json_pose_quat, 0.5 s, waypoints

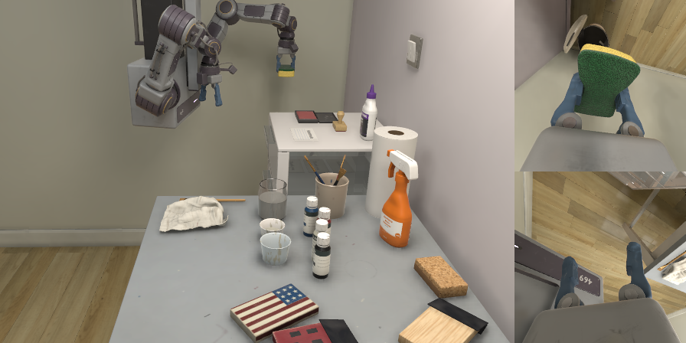R 173 -54 963, 0 0 -100, 82 -57 0, 72. L 377 367 999, 0 0 -100, -98 -21 0, 42. Base. Camera 597 -1579 1381, -15 91 -40, 98 17 2
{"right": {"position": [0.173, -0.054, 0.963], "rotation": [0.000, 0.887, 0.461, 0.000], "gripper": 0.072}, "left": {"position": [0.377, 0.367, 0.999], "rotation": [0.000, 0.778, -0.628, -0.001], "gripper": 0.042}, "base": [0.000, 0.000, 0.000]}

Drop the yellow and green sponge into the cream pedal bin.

{"left": {"gripper": 0.040}, "base": [0.001, 0.000, -0.001]}
